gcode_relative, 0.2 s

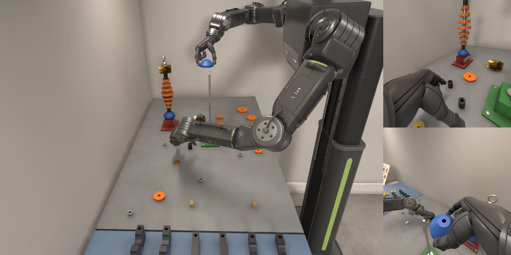R 426 -128 342, -15 56 -82, 97 25 0, 36, tips 13 6 105, 13 70 105, 5 38 53, -9 36 47, -18 35 43. L 518 20 60, -29 -49 -82, -86 51 0, 55, tips 13 7 104, 13 -85 105, 5 -37 63, -8 -33 55, -18 -32 50. Base. Camera 412 975 663, 7 -87 -49, -100 -5 -4

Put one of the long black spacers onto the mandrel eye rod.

T1 G91 G1 X-4.3 Y25.9 Z-0.9 A0.0 B0.0 C0.0 S20.7
T2 G91 G1 X-6.7 Y-10.8 Z-12.8 A0.0 B0.0 C0.0 S38.0
T2 M100 (thumb) 0.1 -8.6 0.3
T2 M100 (index) 0.0 9.5 0.9
